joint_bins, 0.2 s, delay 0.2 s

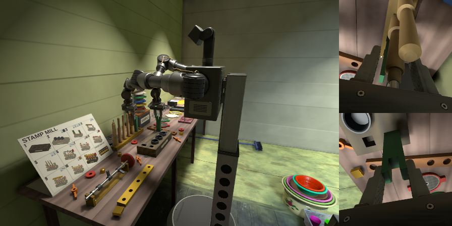R joints 109 4 -122 117 -66 7 107, 422 -124 183, 1 -21 -98, 100 1 0, 33. L joints 93 -16 -120 38 -60 31 -116, 633 -61 168, 0 -21 -98, 100 2 0, 45. Torso joints 805. Base. Camera -98 996 591, 34 -89 -29, -93 -36 1

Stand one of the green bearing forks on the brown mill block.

128 128 128 128 128 128 129 103 128 129 130 131 128 126 129 11 128 128 128 128
